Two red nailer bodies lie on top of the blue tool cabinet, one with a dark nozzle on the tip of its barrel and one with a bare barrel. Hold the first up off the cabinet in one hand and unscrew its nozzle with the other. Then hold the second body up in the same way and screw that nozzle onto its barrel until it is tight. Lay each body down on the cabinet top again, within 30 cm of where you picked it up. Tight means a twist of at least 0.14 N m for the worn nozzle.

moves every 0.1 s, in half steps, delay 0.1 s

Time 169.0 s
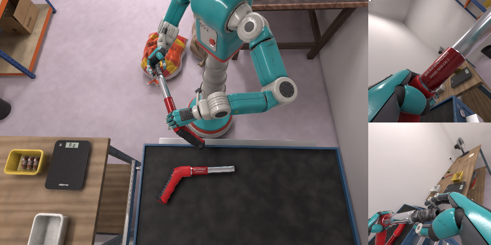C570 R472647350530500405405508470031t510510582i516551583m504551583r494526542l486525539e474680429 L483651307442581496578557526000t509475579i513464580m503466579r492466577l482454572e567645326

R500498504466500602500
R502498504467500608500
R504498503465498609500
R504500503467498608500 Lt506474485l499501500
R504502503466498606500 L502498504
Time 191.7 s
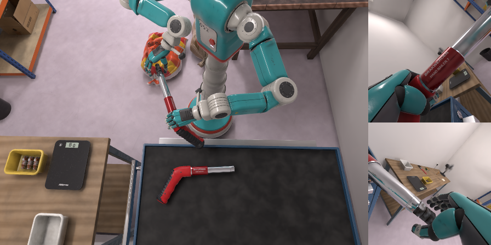C570 R472648349483594471407476473044t510505582i513560583m503559583r492560580l482561571e458611401 L482652307441581499578557527000t510475579i513464580m503466579r492466577l482455572e568645326

R500508496514506547500t500499500i500498500m500499500l500498501e554476455
R498516492517510552500t500509499i500496500m500498499r500498500l500498500e558492446
R494526492511508539500t500496500i501500500l500499500e537516457 Lt506474484r500499500l499501500
R488534495505504520500m500499500r500498500l500499500e507536474
R486530498e492536488
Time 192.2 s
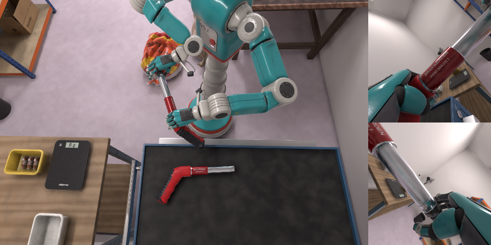C570 R470652347451586483418448474037t510509582i514556583m503556582r492557580l482558572e468609392 L483652307441581499578557527000t510475579i513464580m503466579r492465577l481455572e567645326

R487520502501502502500e492528493
hold
R500502504 Ll501502500
hold
hold
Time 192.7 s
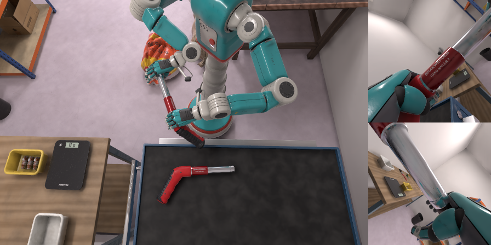C570 R468656346449585484419447474040t510506583i514556583m503556583r492556580l482558572e467614391 L482652307441581499578557526000t510475579i513464580m503466579r492465577l481455572e568645326

hold
hold
L501496506
L499496507
L501496506502500499500
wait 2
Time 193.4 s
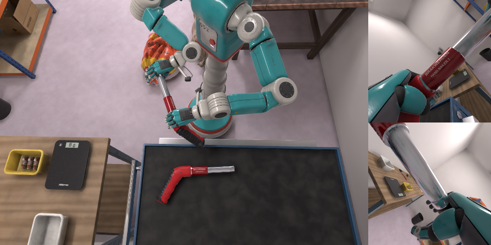C570 R468656346450585484419447474040t510506583i514556583m503556583r492556580l482558572e467614391 L482652308441581499578557527000t510475579i513464580m503466579r492465577l482456572e567645326

hold
Rt503502500i500502499m500501500
Rt520512499i500511498m500508501r500503500
Rt534528491i502525492m500524499r499511500l498504498
Rt532542479i503531485m500536491r498528493l495513494
Rt512547470i503525484m500532487r497532487l494518489
Rt492539474r498525486l495517488
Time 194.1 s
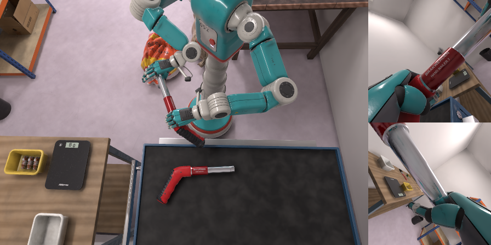C570 R468656346450585484419447474039t548537570i517585573m503586579r490576578l478567568e467614391 L482652308441581500578557527000t511475579i513464580m503466579r492465577l482456572e567645326

Rt486529480i501506494m500507494r499513490 Lt503474485i500515494r500499501
R501496502t490523484i500498502m500501499r500504496l499502497
Rt489517493i498469515m500483511r500494505l500498502 Lt502476486i500514495r500501500
Rt484513498i496439506m500446510r502465515l502486510
Rt478507502i497437479m501430484r504437499l507458507 L499502507i500516493r500503499
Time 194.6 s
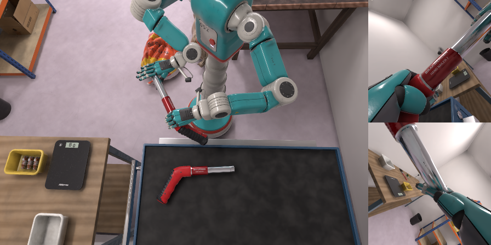C570 R468656347448584486420447472033t552542565i516580573m503589577r488590569l475578559e467614391 L483651307441581500578556527000t510474579i513462581m503466579r492465578l482456572e567645326

Rt473502501i499461468m501449461r505441471l510448485 Lt504476486i499519491
Rt478504498i500487474r505467462l507463469 Li499517492
Rt485504495i500498488m500499482r502493473l505488471 Lt505474485i499514495
Rt494501498i500500493m500502493l502500484
Rt496500498i500502495m500503495r500501494
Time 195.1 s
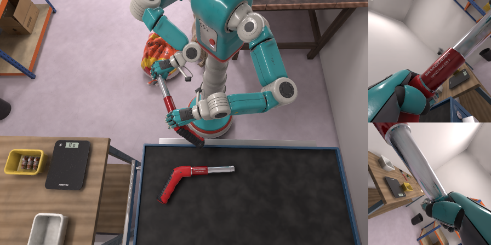C570 R468656346449585484420447473000t524543568i514525547m504524545r494524545l484525542e467614391 L482652308441581500578557527000t509475579i513464580m503466579r492467577l482456572e567645326

R502498504500502491500t498500498i499503495m500504496r499501494l501500493 Lt506474484i500516492
R504500504506502477500m500505496r499502494l501501494e497490508
R508502507511502468500i500504495r499503494l501502494
R510500506511504463500t500501500i500505495m500506496r499503494l501502493 Li500513495r501502500l500501500
R510500506513504462500t501501501i501506495m500507497
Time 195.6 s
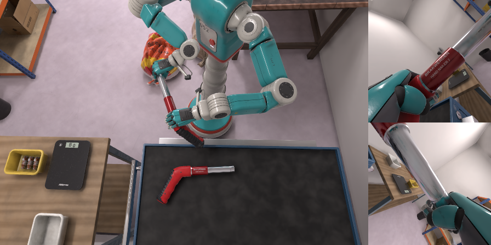C570 R469656347461591487414459471000t522542566i513524544m504523542r493522541l484524538e465612393 L482652308441581500578557527000t509475579i513465580m503466579r492467577l482456572e567646326

R508500507513502462500m500507497r500504494
R508500507513504462500i501507495l502503494 Li500515493r500502499
R510500506513504462500m499508497r500505495
R510498506513504462500l501503494
R507498505513504462500m500509497r500506495l501503493 Li499513494
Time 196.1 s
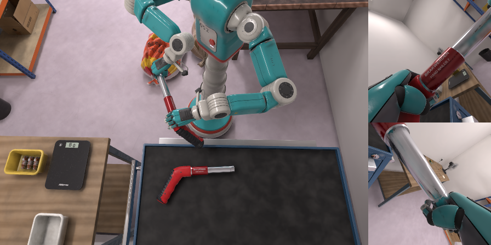C570 R473657348493600497406492468000t523541568i513524544m504523542r494522540l485524537e461614397 L482652308441581500578556527000t509475579i514464580m503466579r493468577l481456572e567646326

R507498505513504462500i501507496m500509498
R508498507514506462500
R508496507515506463500r499506495
R507496505515504463500i500507496m500509499 Li499512495r500502499l501501500
R509496504515504463500i500508496m500509498r499506495
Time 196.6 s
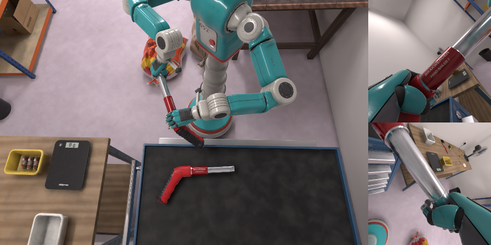C570 R476656349525597507409526468000t523542568i513524544m504523542r494522540l485525537e458616399 L482652308441581500578556527000t510475579i514465580m503466579r493468577l481456572e567646326

R508496507517504462500m500509498
R508496507517504462500i501507496m500509498 Li501513494
R508494507514504462500m500509498
R508494507514504462500
R507494505517504462500t500501500l500504493 Li500512496r500502499
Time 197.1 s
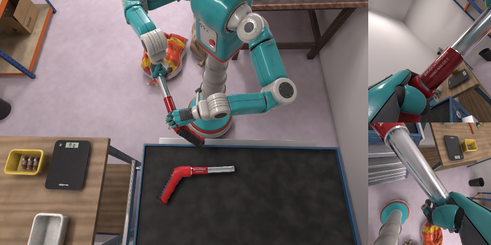C570 R479654350555582517423557473000t523542567i513526545m504525544r493523541l485524536e456620400 L482652308441581500578556527000t510475579i513465580m503466579r492469576l482456572e567646326

R507492505517502462500t500502500
R505492506515502463500
R505492506515502463500i501505495r500505494 Li500516493
R505492506517502462500l500504496
R505494506514500470500t499502498
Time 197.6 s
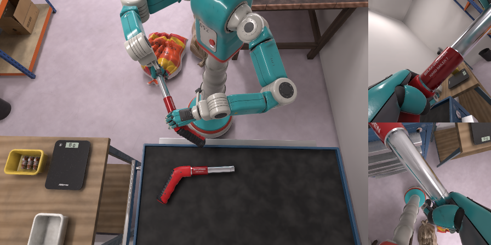C570 R481651350578558524446582480000t523543568i513527545m504527545r494524541l486524534e456625399 L482652308442581500578556527001t510475579i513463581m503466579r492469576l482456572e567645326

R504498504510500484500m499506495
R503500505i501504494
hold
Rt500501499m500505495r499504493 Lt504474484i499515493r501502499
Rt500499501i500499501m501500499r500500498l500500501
Rt499491508i500497515m501499506r500499501
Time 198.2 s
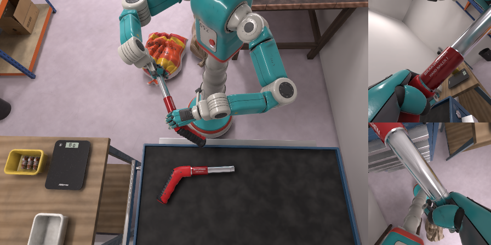C570 R481650351585546526457589484000t522543567i514528545m503527545r494524542l486525535e456626398 L482652308442581500578556527001t510475579i514464581m503466579r492469576l482456572e567645326

Rt496475515i500510532m500507524r500498514l501498509 Li499513495r500502499
Rt494462514i501535535m499529535r498519534l500505524
Rt491462506i501543522m499538529r498541535l497526532
Rt490472499m499535513r499542521l495546520 Li500515493
Ri499514498m500520502l497538506
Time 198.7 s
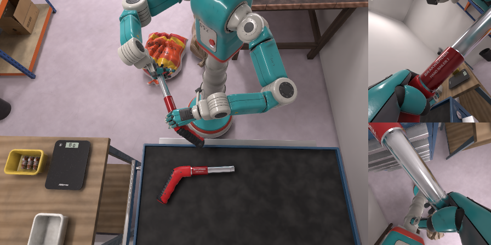C570 R481650351585545527457589486036t517507584i514555584m503550581r492539577l485529563e457626397 L482652308441581500578557527001t510475579i513463581m503466579r493470575l482456572e567645326

Rr500513498l499518498
Rl501505498
Rt500501500i500499500m500500499r500503499l500502499 L502498504i500513494l499500500
R498498505t500501500 L503502505
R495496503t500507502i500497501m500499500r500497500l499499500 L503502505
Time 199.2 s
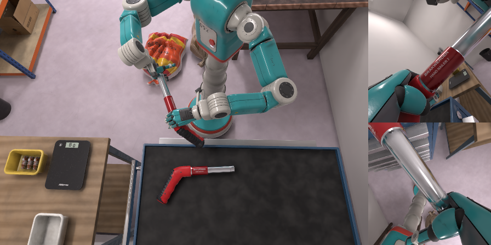C570 R481650351585545527457589486063t510493581i514569582m503569583r492569580l482567569e457626397 L482652308441581500578557527000t510475579i513465580m503466579r493470575l482456572e567645326

R492494502t500520502i500491502m500495501e507488492 Le493502499
R487492502501498502500t500504501i500496501m500499501r500495500l500497502e511482490
R485490501t501513500i500492501m500496500e512488492
R484492499495498516500t502527495i500485500m500492500 Li500512495l501501500
R482492500487498542500t504542485i500476498m500486499
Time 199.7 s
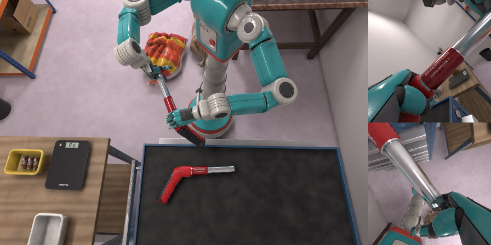C570 R478649350584546528456589486044t510508584i514559584m503565583r492564580l481564570e458623396 L482652308441581500578557527000t510475579i513465580m503466579r493470575l481456572e568645326

R486494503480498559500t500492500i500503499m500498500
R493498504477500565500t498469503i500515499m500505500
R497500504477500565500t498461503i500519499m500507500
R499500503478500567500t499482499i500508499
R499500503478500567500t500495499
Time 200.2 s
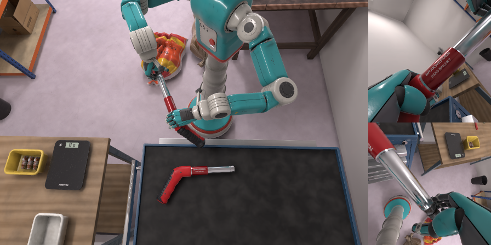C570 R474649349546587517417549473053t510499583i514563583m503562583r492563580l482564570e458614400 L483652308441581500578557527000t510475579i514465580m503466579r493470575l482457572e568646326

R499500503477500565500t500501500i500499500
R499500503477498565500t500504501i500498501m500499500r500498500l500499501
R500498504477500565500t501519501i500490501m500494500
R500496504481500556500t500503500i500497500m500496500r500496500l500497501
R500498504486500538500t500498499i500500499
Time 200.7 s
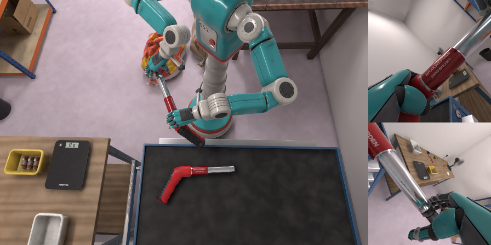C570 R472650348488599497406488469041t510508584i514557584m503560583r492561580l482562571e464607397 L483652308441581500578557527000t510475579i514465580m503466579r493470575l482457572e568646326

R500500504488502535500t500494499i500501499m500499500r500497500l500498501
R497502504485502546500t500499499
R494512501483500547500i500498500m500498500r500498500l500499500e521516471
R488526499489500532500t500502500e504536476
R486530498494500514500t500511500i500493500m500496500r500498500e492544484
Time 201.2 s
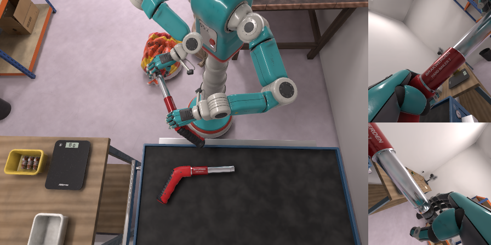C570 R471650347455588486416453473044t510504582i514558583m503558583r492558580l482558572e469607393 L483652308441581500578557527000t510475579i514465580m503466579r493470575l482457572e568646326

R487524500t500502500i500499500m500499500e489534492
R492514502500500500500t501514498i500493499m500495499e495524494
Rt500496500i500502500m500501500
hold
Rt499492500
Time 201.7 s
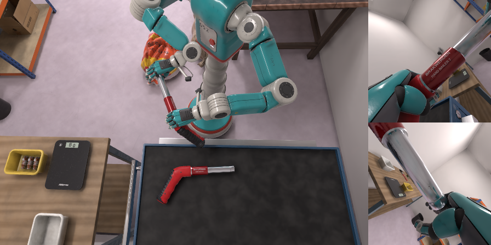C570 R468656346450585484419447474032t510512582i514553583m503554583r492556580l482557572e467614391 L482652308441581500578557527000t510475579i514465580m503466579r493470575l482457572e568646326

R500500504
Rt503500500i500503500
Rt519510499i501512498m500507501r499503500l500501500
Rt533527492i502525492m500522499r499512500l498505498
Rt533541480i503530486m500534492r498526495l495512494
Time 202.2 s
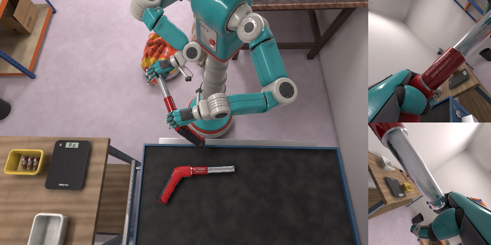C570 R468656347450585484419447474041t522511582i514563582m503560584r492558580l482558572e467614391 L482652308441581500578557527000t510475579i514465580m503466579r493470575l482457572e568646326

Rt514548471i503522487m500534485r497530489l493517490
Rt495539473i502515488m500522486r498522488l494516489
Rt486529482m500510492r499511492l497510492
Rt489524486i500499501m500502499l499503497
Rt490517493i499471515m500487510r500498502 L501502506
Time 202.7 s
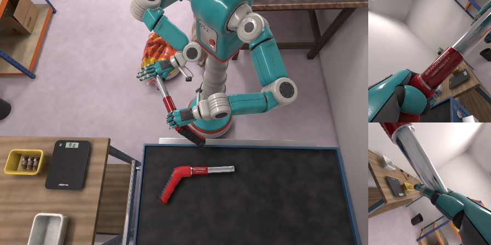C570 R468656347449585486420447471047t555541564i518595563m502600569r489592568l475579559e467614391 L483652307441581500578557527000t510474579i514464580m503466579r493471575l482457572e567645326

Rt483514498i497441506m501449512r502467512l502483510
Rt476509501i497439478m501430487r504438497l507458507
Rt474502502i497462465m501446463r504441470l510448484 Lt504476486i499514494
Rt479502499r502467462l507464468
Rt487503497i500498489m500497483r501493475l505488471
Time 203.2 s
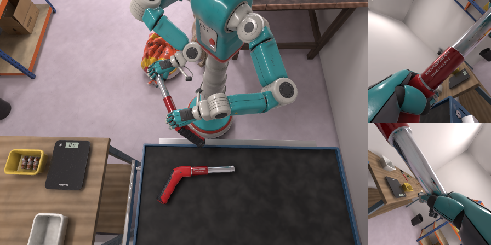C570 R468656347449585484420447473000t531541570i514528550m504527553r493526556l482528557e467614391 L483652308441581500578557527000t510475579i514464580m503466579r493470575l482457572e568646326

Rt493501498i500501492r501500489l502502483
Rt496501498i500503493m500501495r501502492l501502490
R502498504500504491500t497500498i500503493m500502494r500502493l501503492
R505500506506504477500t499501497i500504492m500502494r500503493l500503493e497488508
R508502507510504466500m500503494e495484512
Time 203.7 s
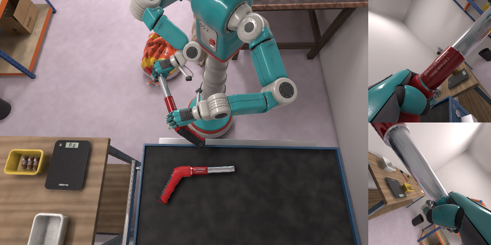C570 R468656347451585484419448472000t521542567i513526547m504524547r494522542l485525537e466614391 L483652308442581500578556527000t510475579i513465580m503466579r493470575l482456572e567646326

R508502507513504462500i500504492m500503494l500503494
R510500506513504462500t500501498m500503493r499505494
R510500506512502461500i500504492l501504495
R510500506512502461500t500503498i501504492m500504493
R510500506513502462500t501503499i501504491r499506495 Lt504474485i500512495
